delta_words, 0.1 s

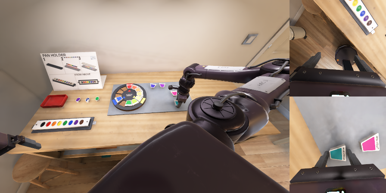R 254 596 433, 0 100 0, 16 0 99, 61. L -448 398 47, 0 100 0, 72 0 69, 110. Base. Head -44 50. Camera 626, 0 77 64, 100 0 0

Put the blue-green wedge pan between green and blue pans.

R near 1 tipaway 0 close 25 L right 0 tipaway 0 B500500500 E500500
